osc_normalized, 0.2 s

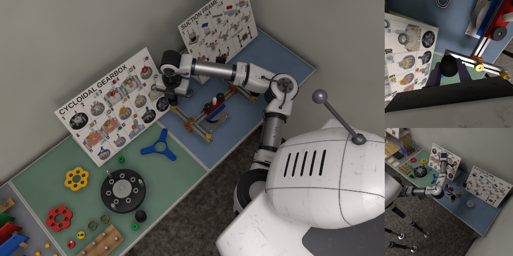R 718 -121 188, 0 0 -100, -86 -51 0, 36. Base. Camera 215 292 1227, 31 -33 -89, -70 -71 1

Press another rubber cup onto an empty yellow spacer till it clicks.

[-0.001, 0.000, 0.000, 0.000, -0.011, -0.001, 0.53, 0.000, 0.000, 0.000]
